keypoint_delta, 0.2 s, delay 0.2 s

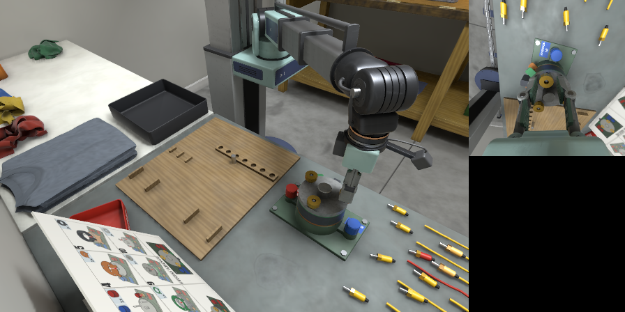R 210 448 373, 0 100 0, -45 0 -89, 35. Camera 581, -4 68 74, 100 6 0

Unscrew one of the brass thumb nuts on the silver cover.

R500509500525500475475500525
